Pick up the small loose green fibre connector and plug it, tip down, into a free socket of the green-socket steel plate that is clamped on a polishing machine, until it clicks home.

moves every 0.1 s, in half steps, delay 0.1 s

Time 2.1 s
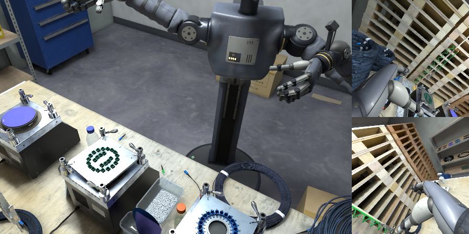C541 R434580465461534414409498540096t515488623i521606624m504606625r487607622l472604602e448599562 L576617426404526507507501600096t515512623i521394624m504394625r487393622l472396602e683659463

hold
R500506500 L500504500
R500518500e500518500 L500518500e500518500
R500534500e500534500 L500534500e500536500
R500546500e498544501 L500546500e501544502
R500548500e498546501 L500548500e502544503
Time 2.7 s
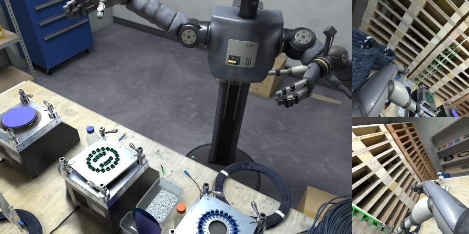C541 R434586465461534414408498540096t515488623i521606624m504606625r487607622l472604602e448603562 L576623426404526507507501600096t515512623i521394624m504394625r487393622l472396602e683663463

R500546500e498546501 L500548500e502544503
R500540500e500542500 L500542500e500542500
R500540500e500540500 L500538500e500540500
R500538500e500538500 L500536500e499538498
R500526500e504532500 L500528500e497534495
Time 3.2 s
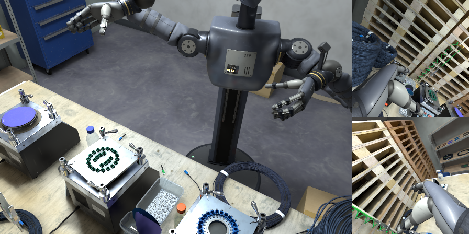C541 R434598464461534414409498540096t515488623i521606624m504606625r487607622l472604602e447615562 L576635426404526507507501600096t515512623i521394624m504394625r487393622l472396602e683675463

R500510500 Le496518493
hold
hold
R501502502
hold
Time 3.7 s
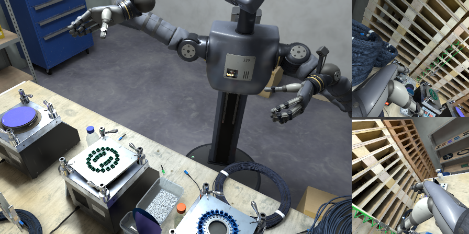C541 R434600464461534414409498540096t515488623i521606624m504606625r487607622l472604602e448618562 L576637426404526507507501600096t515512623i521394624m504394625r487393622l472396602e683679462

hold
Li499500500m500508500r500503501
Li497500500m500530494r500525500l501510505
Li495500500m501553474r501555484l504540505
Li495500500m502551453r502559458l507562483
Lm502529457r502537446l506551456
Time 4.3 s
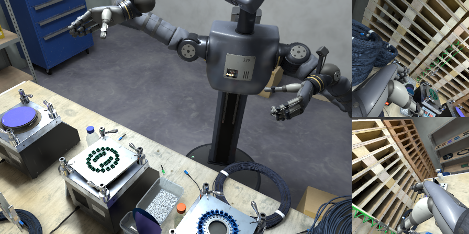C541 R434600464461534414409498540096t515488623i521606624m504606625r487607622l472604602e448619562 L576637426404526507507501600080t515512623i517395624m505439609r488436614l474424610e683679462

Lr501512463l503524456
Ll500502474
Lr501500496l500500494
Ll501500498
Ll501500498
Ll501500498
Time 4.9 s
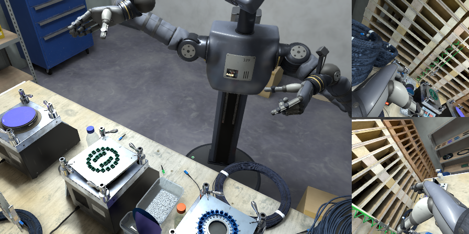C541 R434600464461534414409498540096t515488623i521606624m504606625r487607622l472604602e448619562 L576637426404526507507501600072t515512623i515395624m506456575r490460566l479462561e683679463

Rm500499500 Ll500500499
Ri498500500m500485500r500492501l500499501 Ll500499499
Ri496500500m500453485r500462496l502480507
Ri495500500m501445465r502437471l505448498
Rm502459453r502447450l507438471
Ri498500500m502483465r502474452l505459452
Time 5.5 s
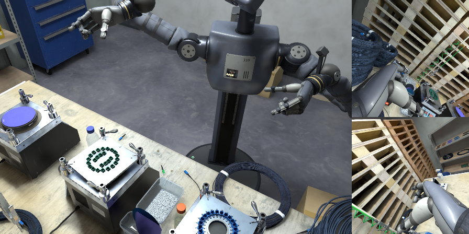C541 R434600464461534414409498540076t515488623i517605624m505553601r488552606l475565607e448619562 L576637426404526507507501600072t515512623i515395624m506456575r491460566l479461559e683679463

Rm501495483r501496473l502487464
Rl500500483
Rr500501497
Rm500500499r500500499l500501497
Rl501500498
Rl501501499
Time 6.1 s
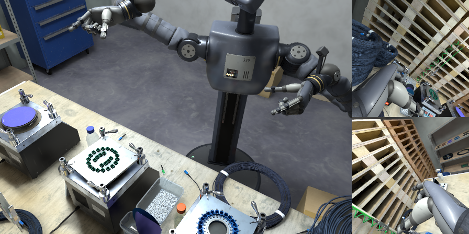C541 R434600464461534414409498540072t515488623i515605624m506544574r490540566l478539560e448619562 L576637426404526507507501600072t515512623i515395624m506456575r491460566l479461559e683679463

R503500501501498502500t500506502i500494502 L496504498499502498500t500494502i500512502
R508502502500494504500t500512501i500489501 L488514491494504494500t500488501i500517498
R514504504501488509500i500488501 L475528484491506489500i500515496
R518506503501482513500t500511500i500489500 L462542478487510485500t500490499i500512487
R524504505500476521500t500511500i500488500 L454552476485514481500t500491495i501512485
R531504505501474525500t500512500i500488500 L446560478483516478500t500488488i501511488
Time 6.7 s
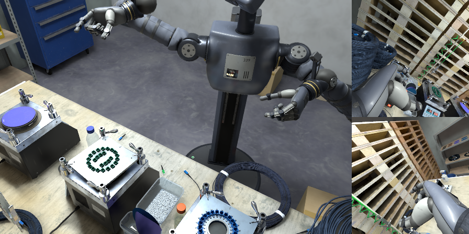C541 R437601465467532411406492532052t515501624i516592625m506544574r490540566l479539560e446624564 L571643423406534509513507599049t515500624i515415619m506456575r491460566l479461559e679681460

R533504506501474525500t500512500i500489500 L442564483479516475500t500488484i501510495
R533504506502474527500t500511500i500488500 L440566488479516475500t500490487i501509499
R532504507500474528500t500510500i500488500 L440568493479516475500t501489493i501505500
R532504507501476530500t500509500i500488500 L442570499479516475500t502490498i501505500
R533504509501476530500t500509500i500494500 L443570505479516475500t501490499i500502500
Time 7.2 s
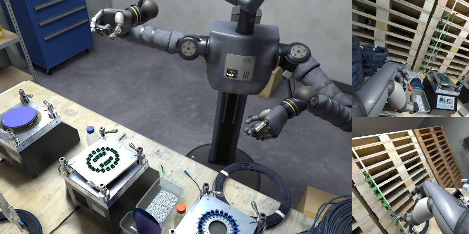C541 R446602466482526405406468509025t515518625i516572626m506544574r490540566l479539560e440645563 L556662418419556515531520593023t516482607i517431608m506456575r491460566l479461559e668684454

R533504509499478531500t500506500 L443570510481516474500t500499499i501504499m500500499r500500499
R533504509499478531500t500507499i500491498m500500499r500500499l500500499 L442570515481516474500t499505500i500502500m500501500r499500500
R531506510500478532500t500501500i500498500m500500501 L442570519479518475500t500499500i500502500
R531506510498480533500t500505499i500495499m500501500 L444572523479518475500
R531506510498482533500t501516495i502487495m500500498r500500498l500500498 L443572526479516475500t501496500
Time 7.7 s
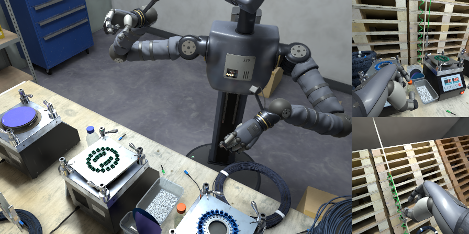C541 R455603469495523403419442490010t515528624i516562625m506543574r490540566l479539559e439669553 L541682421437576514551527582016t516477607i518435608m506457574r490460566l479461559e656686449

R531508510498482533500t500501500i500502500m500499500r500500501l500500501 L442572528479516475500t501497500m500499500
R529508511498482533500m500500501r500500501 L443572530479516475500t501493497i502508497m500499498r500500498l500500499
R529510511498484533500i498509503 L443574533479516475500t500499500i500501500m500499500r501500500l500501500
R529510511497484534500 L442574536479516475500t500500501i500499501
R529510511497484534500e518544503 L444574535481516474500t500502501m500500501r500500501l500500501
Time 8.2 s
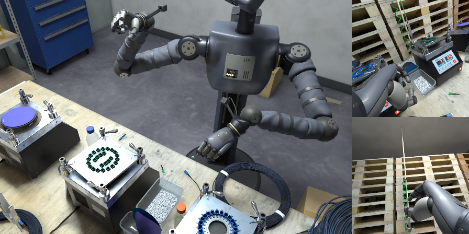C541 R464605472504522402443420480008t515530624i516563625m506544574r490540566l479539560e443685548 L526703429459591505569528566006t518469605i519440606m506456573r490460565l479461559e641688446

R527512510497486534500 L444574535481518474500
R527512510498486536500 L442574536479518475500e426512508
R527514510496486537500 L442574536479516475500
R526516508495486535500 L442574536479516475500
R523516508495486535500 L443574533479516475500
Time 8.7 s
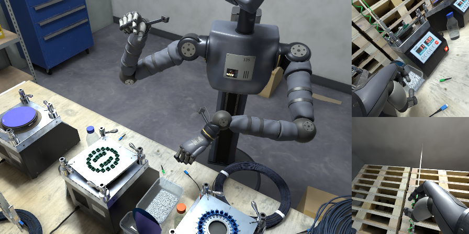C541 R472608474510521403476406477010t515529624i515564625m506544575r490540566l479539560e448695549 L511724438482598492585520549010t518471606i518436608m506456574r490460566l478461560e621690447

R523516508495488535500 L444574532480518477500
R523518508495488535500 L443576530480518477500
R523520508493488536500 L446570526480516477500
R522522506493488536500 L455560521482514480500
R520522507492490534500 L464546514487510485500
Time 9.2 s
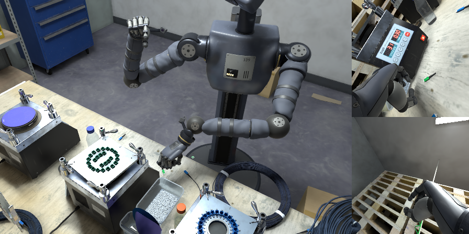C541 R478613476514520403510402481010t515529624i515564625m506544575r490540566l479539560e452702551 L496744445502597475595507532010t518471606i518436608m506456574r490460566l478461560e598690454

R519520505495490531500 L477532508492506491500
R515516503496492525500 L487518505494504494500
R512512500497494518500 L493510504
R507508500498496513500 L497504502
R503504501 L498502501500502500500
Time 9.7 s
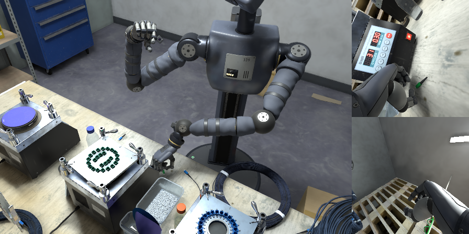C541 R482618478517519403536407488010t515529624i515564625m506544575r490540566l479539560e455706549 L490752447509594467597500526010t518471606i518436608m506456574r490460566l478461560e588691460

hold
hold
L503510498
L505522497
L506526499
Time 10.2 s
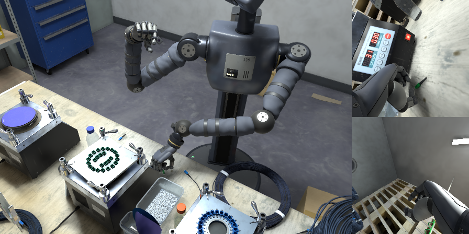C541 R483619478517519403539408489010t515529624i515564625m506544575r490540566l479539560e455706549 L490753447509594467597500525010t518471606i518436608m506456574r490460566l478461560e588691460

L503522501
L500516500
L500508500
L500504500i499499500
hold
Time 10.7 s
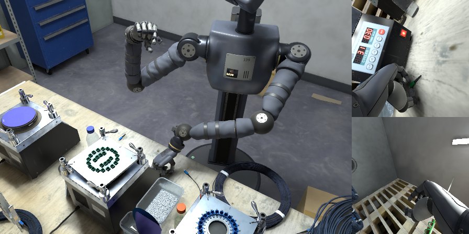C541 R483619478517519403539408489010t515529624i515564625m506544575r490540566l479539560e455706549 L491758447509594467597500525009t518471606i518437607m506456574r490460566l478461560e588693461

Li499498501
hold
Lt500496500i500502501
Lt500495500i500504501
hold
L503502501t500497500i500504500
L503502501i500504500
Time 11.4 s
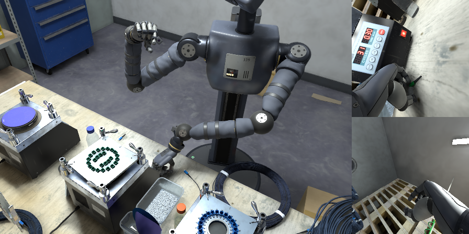C541 R483619478517519403538408489010t515529624i515564625m506544575r490540566l479539560e455706549 L490758447508594467597500525003t518466606i518440607m506456574r490460566l478461560e588693461

Lt500498500i500504500
Lt500498500i500504501
Lt500497500i500504501
Lt500501499i500501499
Lt501498498i501502498m500500498r500500498l501500498
Lt501495497i501504497m500500497r500500497
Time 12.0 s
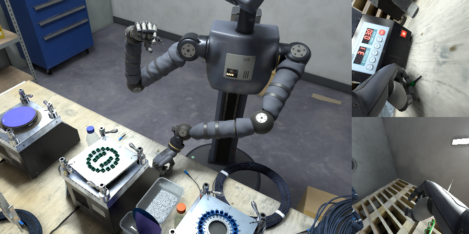C541 R483619478517519403538408489010t515529624i515564625m506544575r490540566l479539560e455706549 L490758447508594467597500525000t517465607i518444608m506456574r490460566l478461560e588693461

Lm500500497l501500497
Li500505498m500500497r500500497
R500500500498500501500 L501500502i501505498m500500497r500500497l501500497
R504504500497498506500 L506492506503498501500t500495498m500500497r500500497
R507510500498496513500 L511482512506496503500m500500497r500500497l500500498
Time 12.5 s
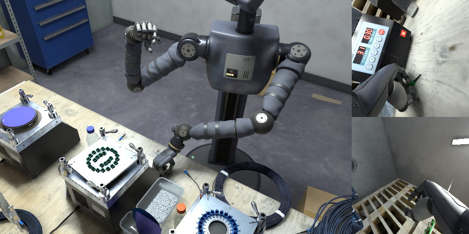C541 R483619478517519403539408489010t515529624i515564625m506544575r490540566l479539560e456706549 L491758447509594467597500525000t518464606i519444607m507456570r490460562l479461556e588693461

R510516501498494520500 L515466519512494505500t500497499i500504499m500500497r500499497l500500498
R513522502494492526500 L518456524515492505500t500499499i500502499m500500497l500499498
R514526501492490530500 L518446527517490506500
R514530501492490534500 L518438524520490507500t500498499i500503499r500498500l500499500
R513532499493490536500 L516436521523490508500t500497499i500503499l500499500
